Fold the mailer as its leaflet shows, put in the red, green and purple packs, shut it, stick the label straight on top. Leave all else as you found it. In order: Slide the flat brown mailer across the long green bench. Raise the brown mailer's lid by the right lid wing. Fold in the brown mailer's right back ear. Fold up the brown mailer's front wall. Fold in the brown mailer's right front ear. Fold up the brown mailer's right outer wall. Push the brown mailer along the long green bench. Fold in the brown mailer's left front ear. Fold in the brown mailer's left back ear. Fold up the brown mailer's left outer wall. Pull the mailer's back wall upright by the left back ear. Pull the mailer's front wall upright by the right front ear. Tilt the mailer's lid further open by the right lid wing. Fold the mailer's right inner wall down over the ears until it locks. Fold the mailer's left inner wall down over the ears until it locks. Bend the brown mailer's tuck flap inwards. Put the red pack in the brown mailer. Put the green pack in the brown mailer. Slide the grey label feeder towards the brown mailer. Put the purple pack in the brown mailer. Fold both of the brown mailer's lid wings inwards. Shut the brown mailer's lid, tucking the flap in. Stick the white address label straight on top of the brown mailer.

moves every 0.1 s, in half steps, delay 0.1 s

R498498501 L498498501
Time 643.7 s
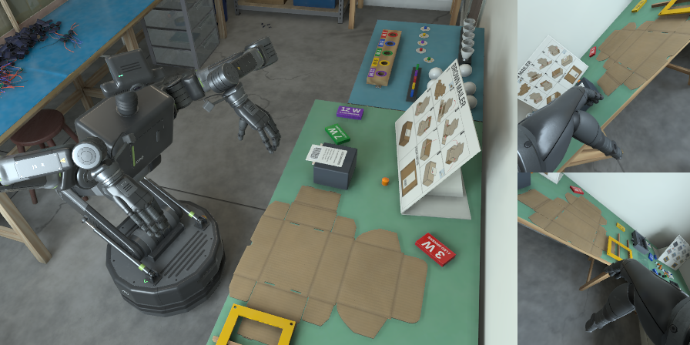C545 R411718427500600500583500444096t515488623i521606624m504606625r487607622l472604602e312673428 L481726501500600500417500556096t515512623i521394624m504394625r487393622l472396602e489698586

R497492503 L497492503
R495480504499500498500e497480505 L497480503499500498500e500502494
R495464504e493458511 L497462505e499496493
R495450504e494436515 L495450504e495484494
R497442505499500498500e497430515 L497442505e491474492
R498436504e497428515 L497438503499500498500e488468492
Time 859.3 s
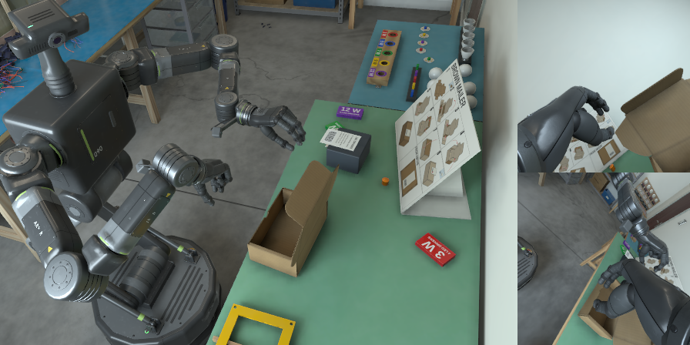C545 R454702431513599495530501595030t515524625i524569626m506569626r490540566l479540559e391689366 L509696464567562459447579532031t515476625i523431625m506431625r490460566l479461559e459686572

R409436535e486462483
R419444532
R433454526
R458472515
R480486507
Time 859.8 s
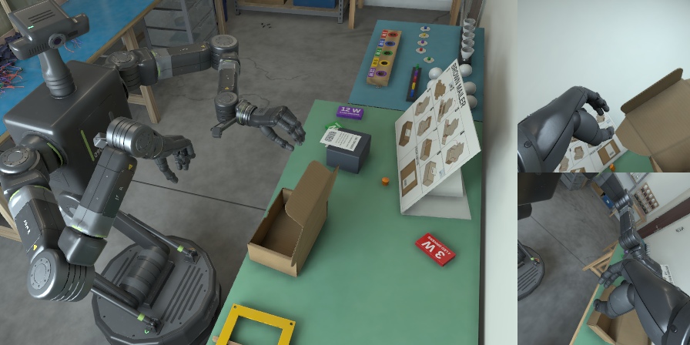C545 R436689438513599495530501595030t515524625i524569626m506569626r490540566l479540559e388681363 L509696464567562459447579532031t515476625i523431625m506431625r490460566l479461559e459686571

hold
hold
hold
hold
hold
R498498501 L496498501
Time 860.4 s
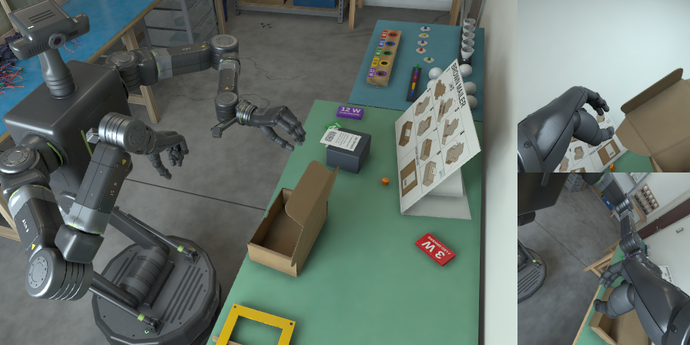C545 R432686439513599495530501595030t515524625i524569626m506569626r490540566l479540559e388680363 L509696464567562459447579532031t515476625i523431625m506431625r490460566l479461559e459686571

R498496501
L497498503
hold
hold
hold
L497498500 B500499502
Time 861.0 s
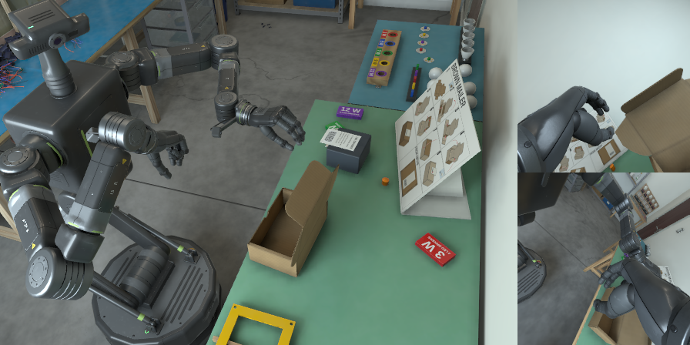C545 R432686439513599495530501595030t515524625i524569626m506569626r490540566l479540559e388680363 L509696464567562459447579532031t515476625i523431625m506431625r490460566l479461559e459686572

B501497507
B502494516
B504491525
B505487534
B507484543
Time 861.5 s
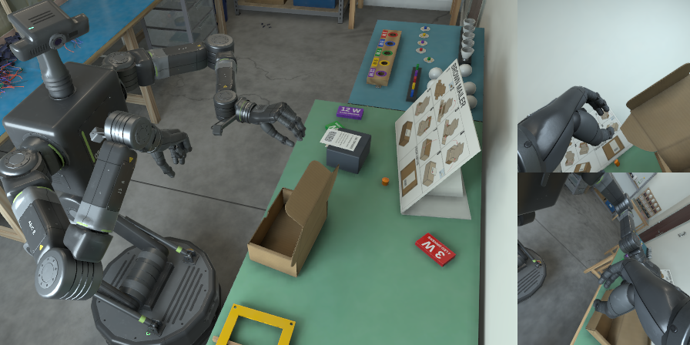C545 R435686440513599495525501597030t515524625i524569626m506569626r490540566l479540559e393680362 L510696470569562462446579529031t515476625i523431625m506431625r490460566l479461559e455686573

B508481551
B509479559
B509477564
B511474570
B512472576
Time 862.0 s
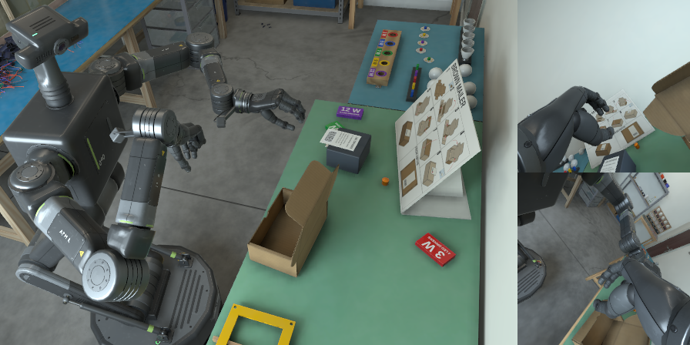C545 R442686444513599498508501600030t515524625i524569626m506569626r490540566l479540559e416680360 L511696486575562475441579519031t515476625i523431625m506431625r490460566l479461559e438686579

B513471580
R499500498 B513470583
B514469585
B514469586
B514469586
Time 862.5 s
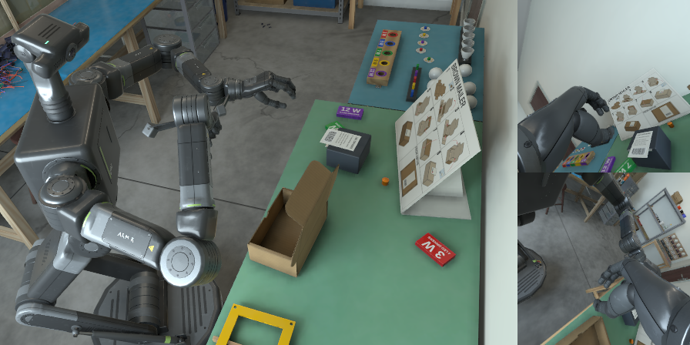C545 R454686455513599502476501597030t515524625i524569626m506569626r490540566l479540559e452680366 L506696516579562500438579500031t515476625i523431625m506431625r490460566l479461559e411686582

B514469586
B514470584
B513471581
B512471578
B511473572
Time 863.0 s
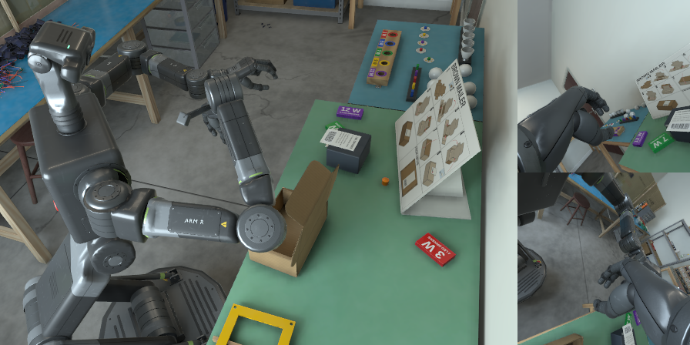C545 R462686468512599506448501585030t515524625i524569626m506569626r490540566l479540559e487680383 L493696542575562523441579481031t515476625i523431625m506431625r490460566l479461559e382686576

B511475567
B510478561
B508481553
B507483547
B505486539
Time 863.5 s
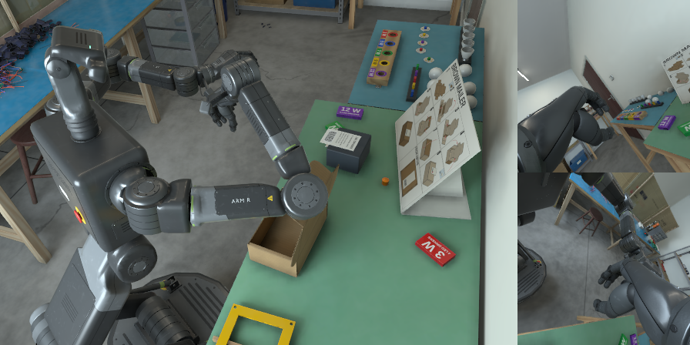C545 R465686479510599509430501572030t515524625i524569626m506569626r490540566l479540559e509680402 L479696558568562539447579469031t515476625i523431625m506431625r490460566l479461559e362686566

B504489530
B503493520
B502496510
hold
hold
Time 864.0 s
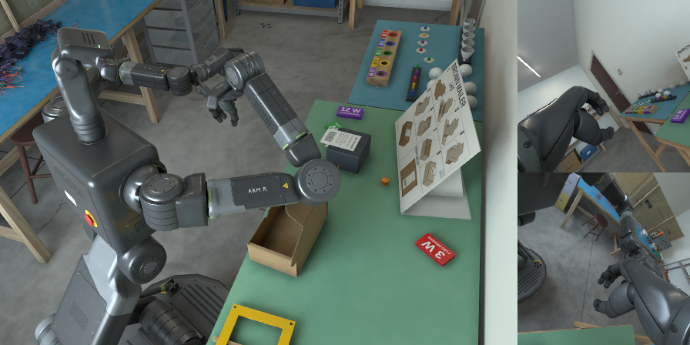C545 R465686483510599509425501566030t515524625i524569626m506569626r490540566l479540559e517680412 L473696563565562545449579465031t515476625i523431625m506431625r490460566l479461559e355686561

hold
hold
hold
hold
Rt500496500i500505501m500496497
Rt500485502i498517502m499483486
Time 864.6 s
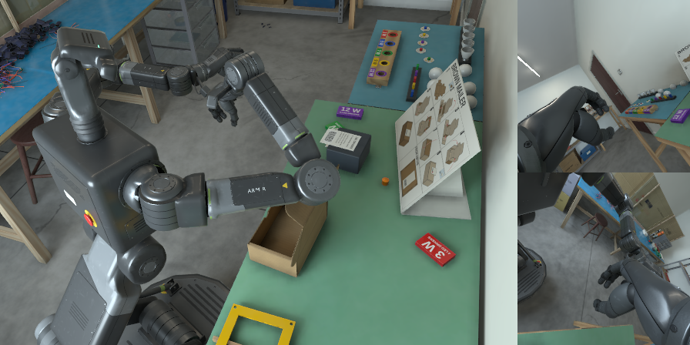C545 R465686483510599509425501566030t515524625i524569626m506569626r490540566l479540559e517680411 L473696563565562545449579465031t515476625i523431625m506431625r490460566l479461559e355686561

Rt500473500i496528500m499476469
Rt500469498i493529497m500479460
Rt501477497i494520496m501492468
Rm501499480
Rt500496499i498503499
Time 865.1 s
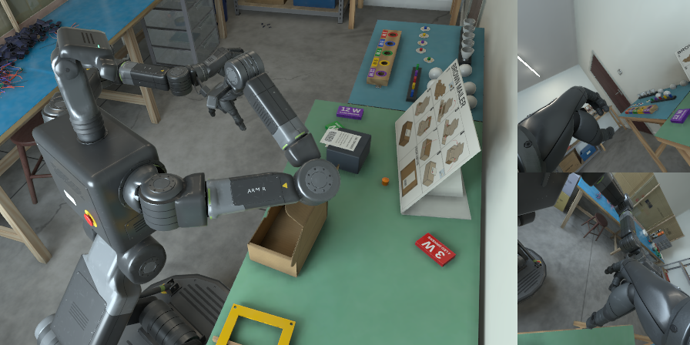C545 R465686483510599509425501566069t515490624i517605624m506543581r490540566l479540559e517680411 L473696563565562545449579465031t515476625i523431625m506431625r490460566l479461559e355686561

Rm500500496
R502496496500502500500t499508502i499497501
R517492486500510497500t500509502i500492502
R536484475500520497500t500508501i500489502
R559478461500530494500t500504500i500494501
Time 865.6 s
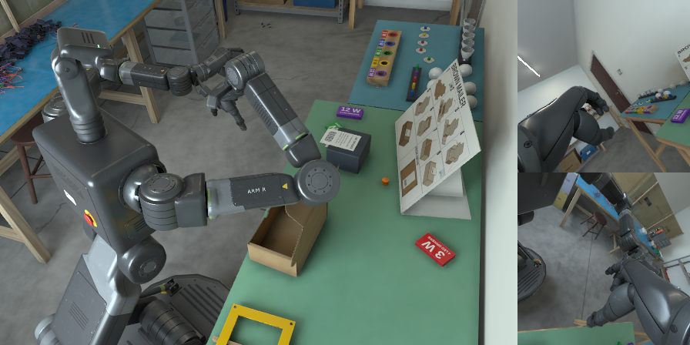C545 R466686482510599509426501568064t515494625i515603625m506544575r490540566l479540559e517680410 L473696563565562545449579465031t515476625i523431625m506431625r490460566l479461559e355686561

R572474455500536494500t500503500i500496500
R579472451501540492500i500499500
R581472450501542492500t500504501i500496501m500500499r500500499
R582478449501542492500t500501500i500500499r500499500
R586486450501542492500t500501500i500499500r500500499
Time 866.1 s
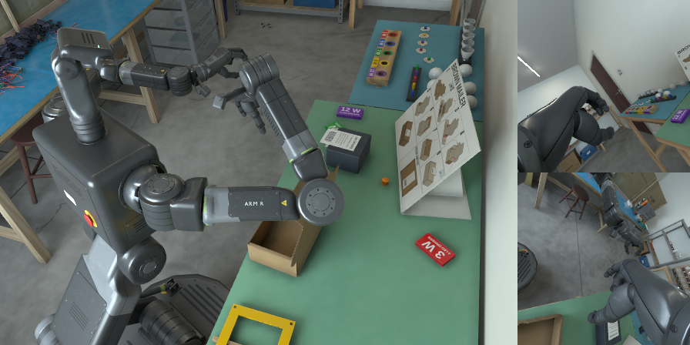C545 R485680471518598505452504587053t515500625i515593626m506544574r490540566l479540559e518676394 L473696563565562545449579465031t515476625i523431625m506431625r490460566l479461559e355686561

R592500451499540493500t500506500i500494500m500500498r500500498l500500499
R598514451499540493500t500499500i499500500m500500501r500501500l500499500
R601526452499540493500t500499500i500499500m500500501r500500501
R603530452498540491500t500497499i500503499
R603530452498538491500
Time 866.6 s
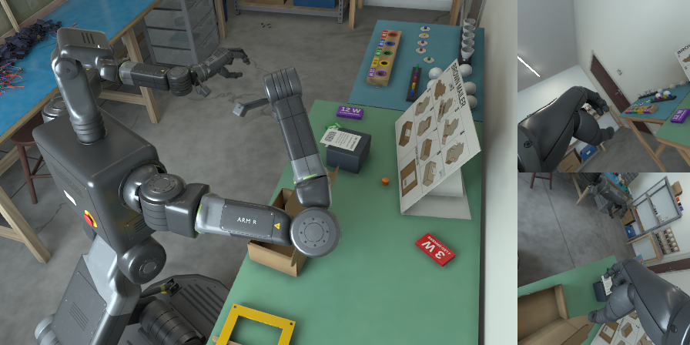C545 R508682459524597498484506598052t515501625i515591626m506544574r490540566l479539559e514676376 L473696563565562545449579465031t515476625i523431625m506431625r490460566l479461559e355686561

R603530452499538490500
R602532453501538492500
R605532453499540490500
R605532453498540491500
R605530453498538491500
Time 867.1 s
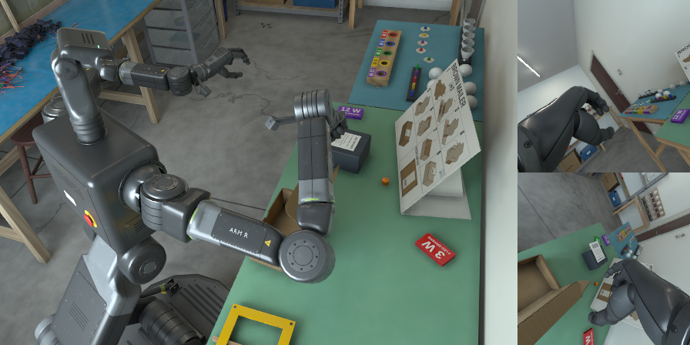C545 R531690449528596490512507599053t515500624i515593625m506544574r490540566l479539559e508678362 L473696563565562545449579465031t515476625i523431625m506431625r490460566l479461559e355686561

R605530453499538493500e486496475
R605530453501538492500
R605530453499540490500
R602534456499538490500
R596544458499536493500
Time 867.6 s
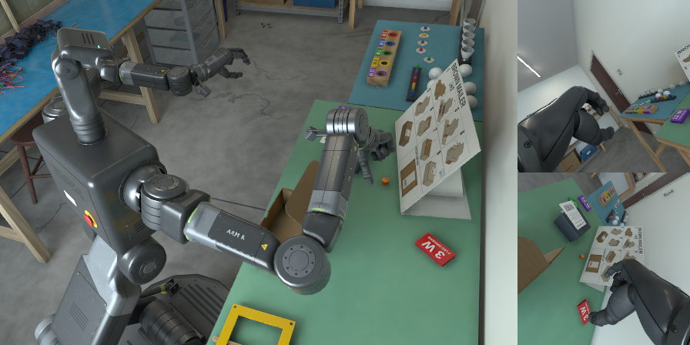C545 R559698436528594479546506588053t515500624i515593625m506544574r490540566l479539559e506678358 L473696563565562545449579465031t515476625i523431625m506431625r490460566l479461559e355686561

R588556462499534493500
R578572465499532493500
R569586470499528493500
R565594471499526493500
R563594473499526493500
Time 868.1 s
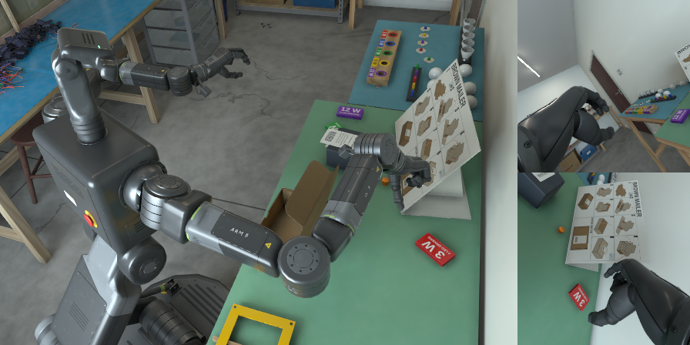C545 R579714426526592471568504573053t515500624i515593625m506544574r490540566l479539559e506681359 L473696563565562545449579465031t515476625i523431625m506431625r490460566l479461559e355686561

R563594475499526493500
R562592477500526494500
R553584479500522494500
R543566482500518494500
R525538489
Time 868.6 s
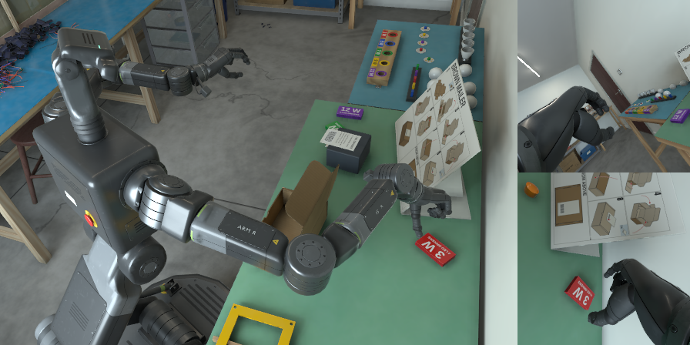C545 R594736420523591465582501558053t515500624i515593625m506544574r490540566l479539559e509688365 L473696563565562545449579465031t515476625i523431625m506431625r490460566l479461559e355686561

R507514496500506497500
hold
R496496501
hold
R500510497
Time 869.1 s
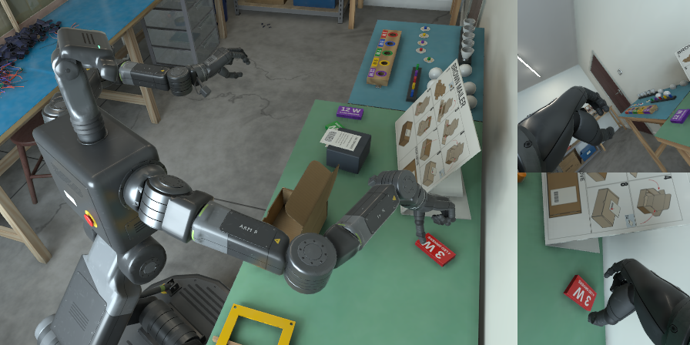C545 R596740418523590464584500555053t515500624i515593625m506544574r490540566l479539559e509690367 L473696563565562545449579465031t515476625i523431625m506431625r490460566l479461559e355686561

R500534494e497504500
R502556490e501506504
R501562492e500514506
R500556494
R499542498
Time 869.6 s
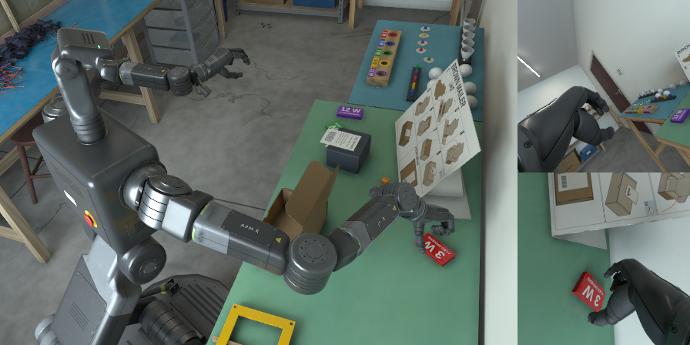C545 R597749417523590464584500555053t515500624i515593625m506544574r490540566l479539559e509691368 L473697563565562545449579465031t515476625i523431625m506431625r490460566l479461559e355686561

R499526498
hold
R497500500
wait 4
R498494501
hold
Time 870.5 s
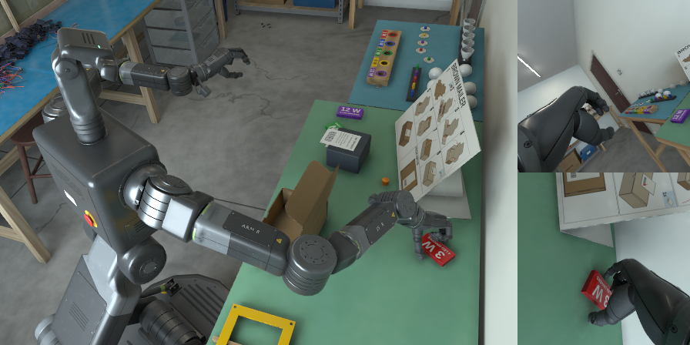C545 R597755417523591464584500555053t515500624i515593625m506544574r490540566l479539559e509694369 L473696563565562545449579465031t515476625i523431625m506431625r490460566l479461559e355686561

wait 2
Rt500504500i500496500
Rt500506500i500494500
Rt500506500i500494500
Rt500506500i500494500
Rt500505500i500494500
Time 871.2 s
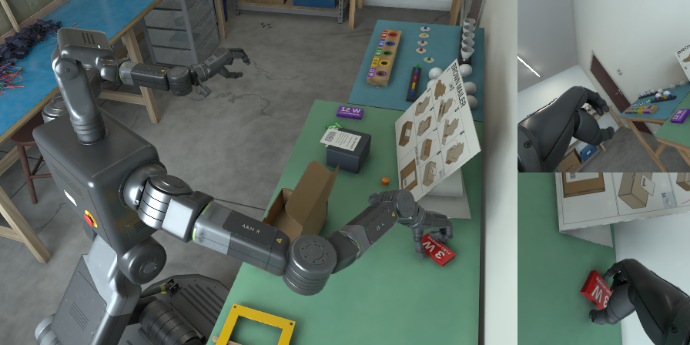C545 R597755417523591464584500555047t515504624i515588625m506544574r490540566l479539559e509694369 L473696563565562545449579465031t515476625i523431625m506431625r490460566l479461559e355686561

Rt500505500i500494500
Rt500505500i500494500
Rt500504500i500495500
Rt500504500i500495500
Rt500504500i500495500
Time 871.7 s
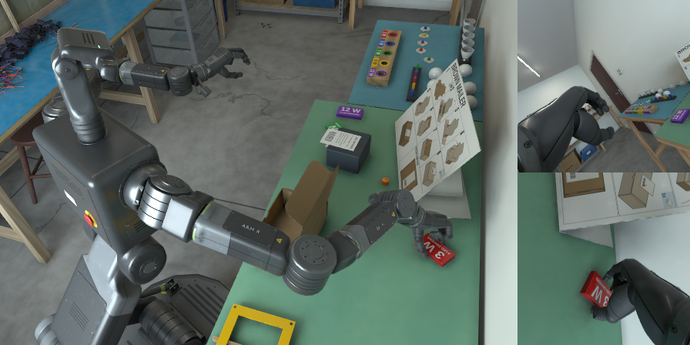C545 R597755417523591464584500555034t515512624i515578625m506544574r490540566l479539559e509694369 L473696563565562545449579465031t515476625i523431625m506431625r490460566l479461559e355686561

Rt500504500
Rm500500499r500500499
Rt501509499i501491499m500500497r500500497l500501498
Rt501514498i501486498l501500497
Rm500500497r500500497l501501497
Rt501516498i502485497m500500497r500500497l501501497
Ri502485497m500500497r500500497
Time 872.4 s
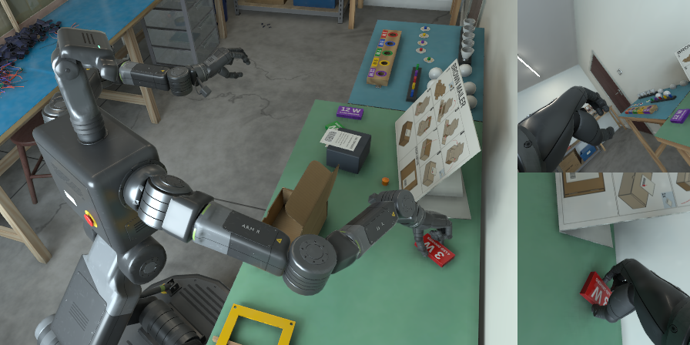C545 R597755417523591464584500555029t515515624i515575625m506544570r490540562l479540556e509694369 L473696563565562545449579465031t515476625i523431625m506431625r490460566l479461559e355686561

Rt501515498m500500497r500500497l500500498
Rm500500497r500500497l500500498
hold
R496488501m500500497r500501498l500501498
R494474500
R493450501m500500497r500501498
R493428504
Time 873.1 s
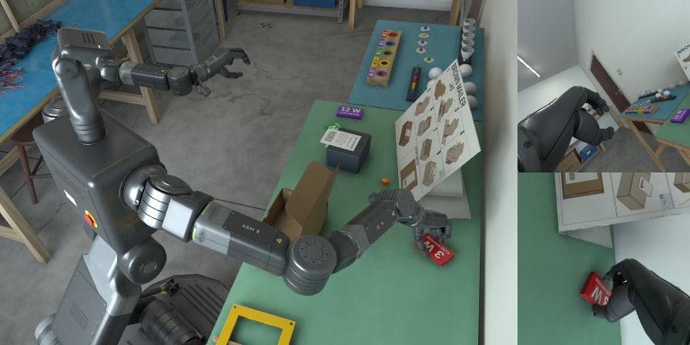C545 R597754417523591464584500555029t515515624i515575625m506544565r490541558l479541552e509693368 L473696563565562545449579465031t515476625i523431625m506431625r490460566l479461559e355686561

R492416506m500501498r499501499l500501499
R494416508
R492438506
R496464501r500502499
hold
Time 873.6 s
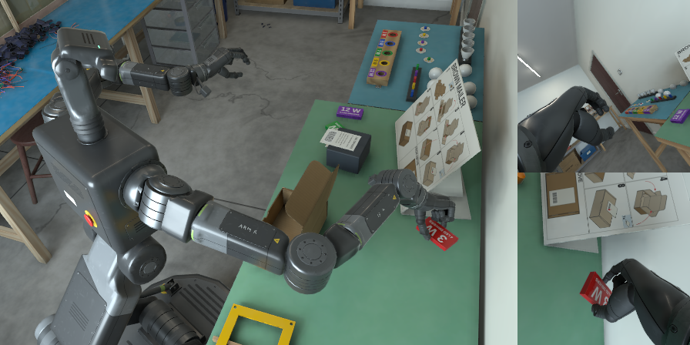C545 R596737418523590464584500555030t515515624i515575625m506545562r490542556l478542551e509689366 L473696563565562545449579465031t515476625i523431625m506431625r490460566l479461559e355686561

hold
hold
R484484506500490500500
R468472512500480500500
R452458514502470499500
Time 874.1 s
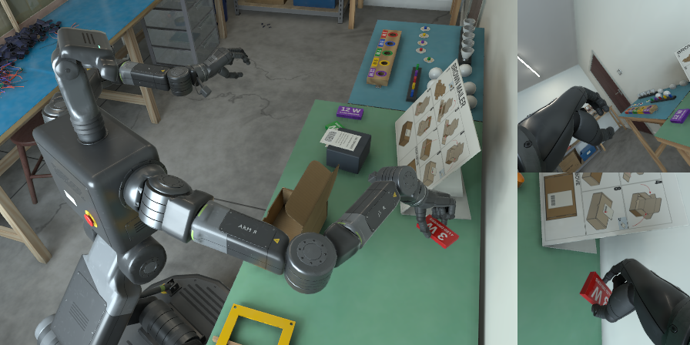C545 R595736418524591465583500556030t515515624i515575625m506545562r490543556l478542551e509688366 L473696563565562545449579465031t515476625i523431625m506431625r490460566l479461559e355686561

R442454515500464500500
R439448518500460500500
R437448519501458502500
R440446519501458502500
R439446518501458502500
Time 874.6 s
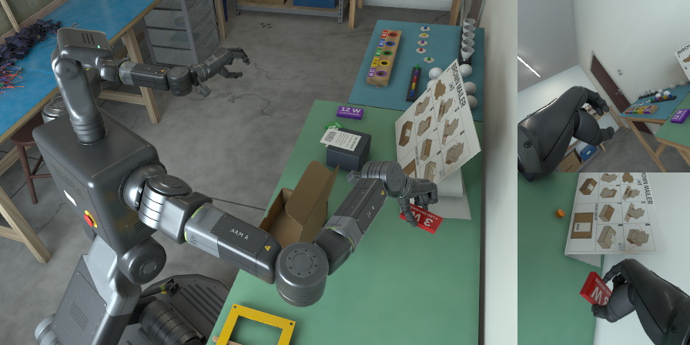C545 R583725423533590473563500577030t515515624i515575625m506545562r490543556l478542551e504682356 L473696563565562545449579465031t515476625i523431625m506431625r490460566l479461559e355686561

R439446518500460500500
R439446518500458500500
R440448519500458500500
R440448519501458502500
R439448518501460502500
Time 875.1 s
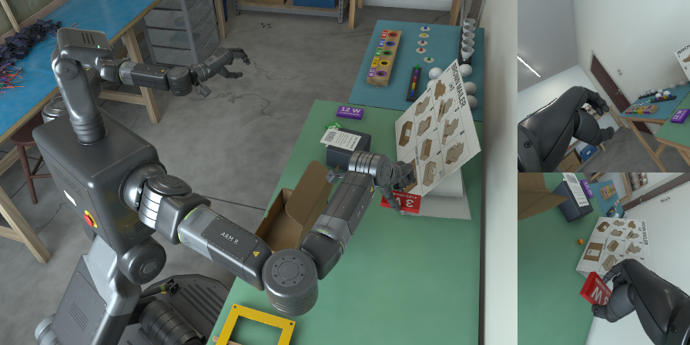C545 R571715427540590484537500593030t515515624i515575625m506545562r490543556l478542551e499676348 L473696563565562545449579465031t515476625i523431625m506431625r490460566l479461559e355686561

R439448518500460500500
R439446518500458500500
R440448519500458500500
R440448519500458500500
R440448519500460500500
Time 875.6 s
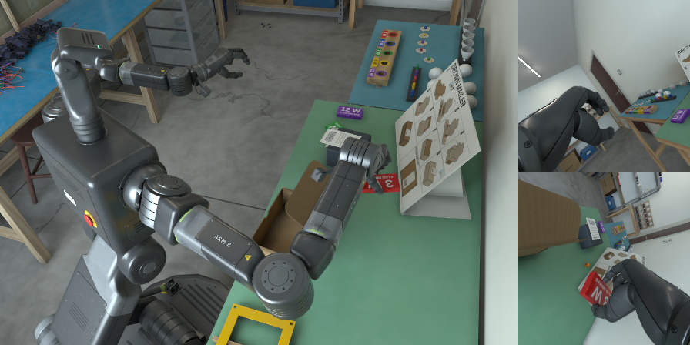C545 R556702432543590500501499600030t515515624i515575625m506545562r490543556l478542551e496673345 L473696563565562545449579465031t515476625i523431625m506431625r490460566l479461559e355686561

R440448519500460500500
R442448518500458503500
R442448518498458501500
R443448519500458500500
R442448521500460500500
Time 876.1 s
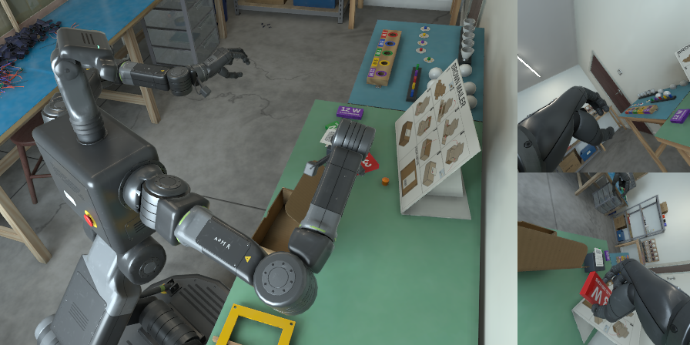C545 R542690437540591514467500594030t515515624i515575625m506545562r490543556l478542551e498674347 L473696563565562545449579465031t515476625i523431625m506431625r490460566l479461559e355686561

R443450519501462502500
R450456516498466501500
R461464512500472500500e520502527
R475478508500482500500e511498517
Re504496505
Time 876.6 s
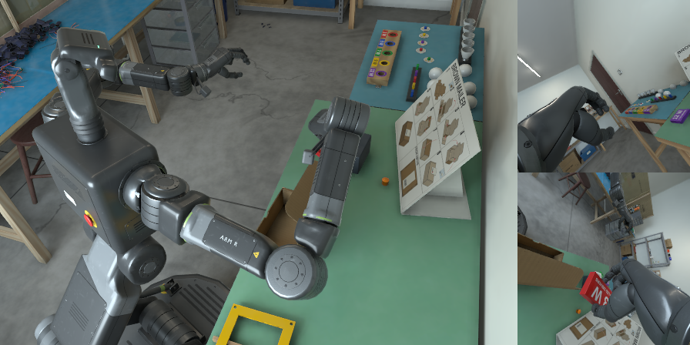C545 R530679441534590525441500581030t515515624i515575625m506545562r490543556l478542551e503675354 L473696563565562545449579465031t515476625i523431625m506431625r490460566l479461559e355686561

R496498501
hold
hold
B501502498
B504507493
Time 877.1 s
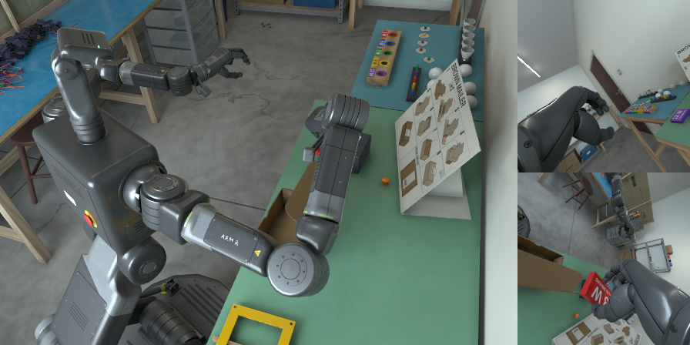C545 R529678442533590527438499579030t515515624i515575625m506545562r490543556l478542551e503675354 L473696563565562545449579465031t515476625i523431625m506431625r490460566l479461559e355686561

B509514485
B514522477
B519530469
B523537462
B527543454
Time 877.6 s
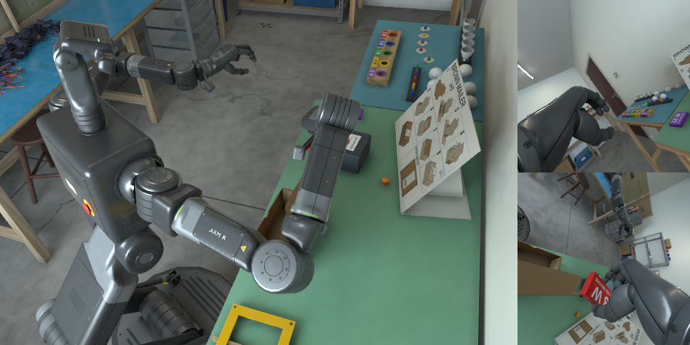C545 R526678443535590524444499583030t515515624i515575625m506545562r490543556l478542551e496675357 L480696568568562540447579469031t515476625i523431625m506431625r490460566l479461559e360686572

B531548448
B534552444
B536556441
B539559437
B541561434
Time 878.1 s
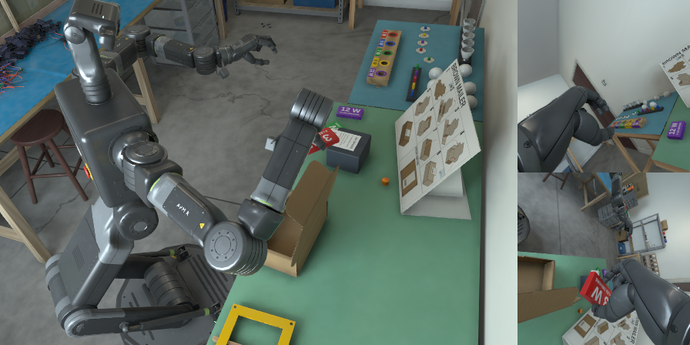C545 R520678447539590517461499592030t515515624i515575625m506545562r490543556l478542551e475675368 L499696579574562526442579480031t515476625i523431625m506431625r490460566l479461559e381686605

B542562433
B541561435
B540560436
B539558437
B537556440
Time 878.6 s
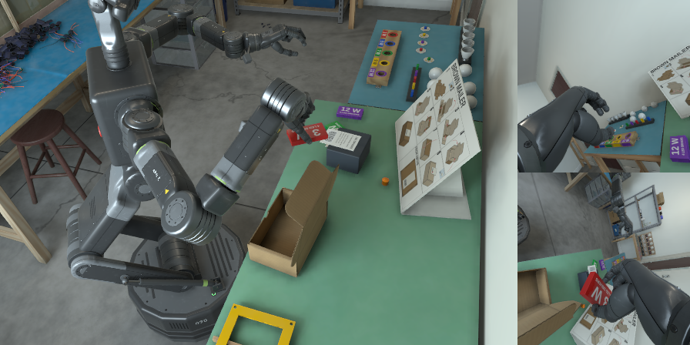C545 R515678455542590507484499599030t515515624i515575625m506545562r490543556l478542551e452675388 L524696587578562508439579494031t515476625i523431625m506431625r490460566l479461559e416686640

B534552445
B530547450
B526541455
B522535462
R496498495 B518529470
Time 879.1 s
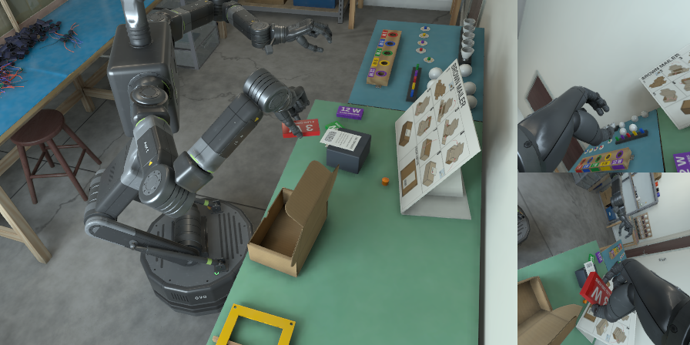C545 R511678461543590499503500600030t515515624i515575625m506545562r490543556l478542551e436675408 L545697590578562493438579505031t515476625i523431625m506431625r490460566l479461559e450686662

B514522478
B509514485
hold
hold
hold
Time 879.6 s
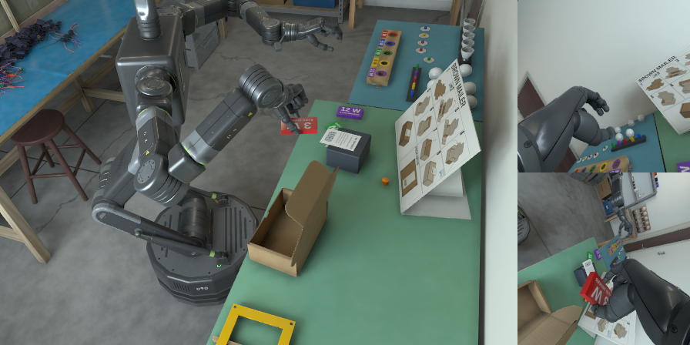C545 R511678463542590497509500600030t515515624i515575625m506545562r490543556l478542551e432675416 L552697590578562488439579509031t515476625i523431625m506431625r490460566l479461559e464686668

R474510494500504500500 B500500499
R451522492500508500500
R423536487500514500500
R406542482500516500500
R400546475500518500500
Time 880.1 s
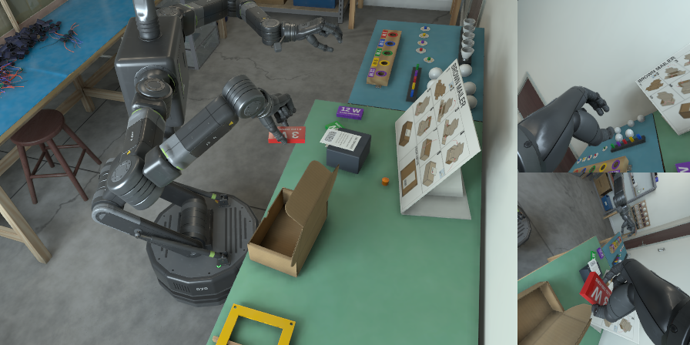C545 R501683460542590494515499599030t515515624i515575625m506545562r490543556l478542551e419672414 L552696589578562488439579509031t515476625i523431625m506431625r490460566l479461559e464686668

R406552472500518500500e353464528
R432560466500518500500e384480530
R459570458501516502500e420490526
R492582447500516503500
R512590440500516503500
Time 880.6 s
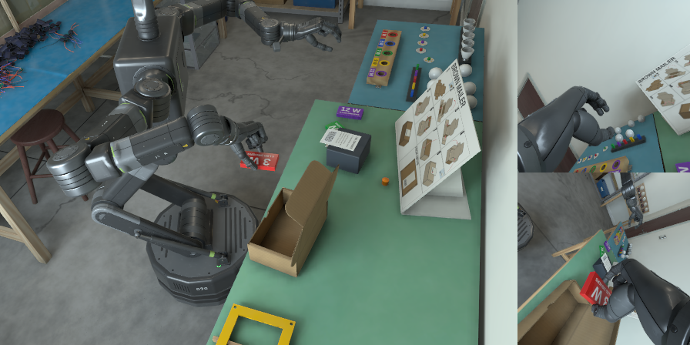C545 R484698451541590489529499596030t515515624i515575625m506545562r490543556l478542551e387664419 L552696589578562488439579509031t515476625i523431625m506431625r490460566l479461559e464686668

R524594438498516501500
R525592437500516500500
R526592438499516498500
R525588440499516498500
R521578448497514500500t502515498
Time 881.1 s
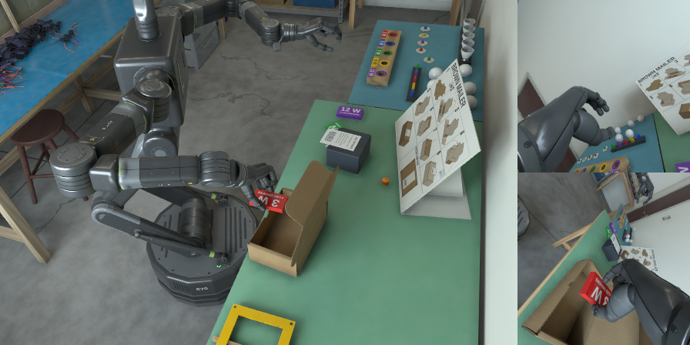C545 R489720436539591483541499591030t515515624i515575625m506545562r490543556l478542551e387664419 L552696589578562488439579509031t515476625i523431625m506431625r490460566l479461559e464686668

R516562457498512501500
R511536475
R505514490500504500500
R501500502
hold
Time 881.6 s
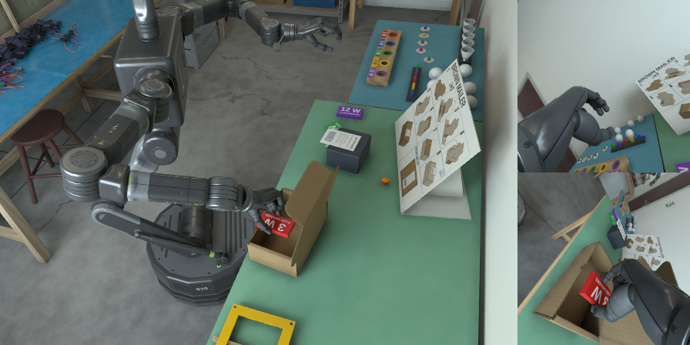C545 R492731428537591481547500588030t516515624i515575625m506545562r490543556l478542551e391666418 L552696589578562488439579509031t515476625i523431625m506431625r490460566l479461559e464686668

hold
hold
hold
R503498503
hold
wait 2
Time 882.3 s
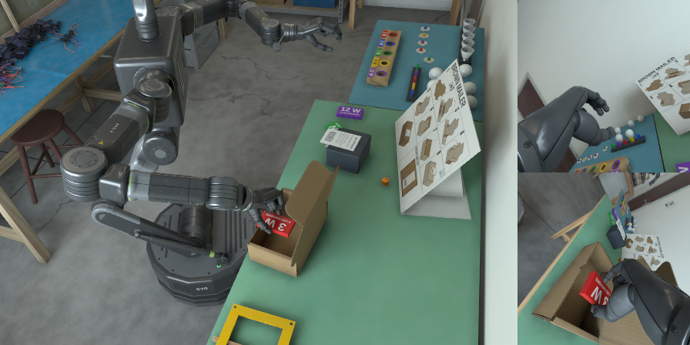C545 R492731429537591480547500588030t516515624i515575625m506545562r490543556l478542551e391666418 L552696589578562488439579509031t515476625i523431625m506431625r490460566l479461559e464686668

R508520501
R517544499
R523564496499498498500
R522568495
R516562494
R510554497
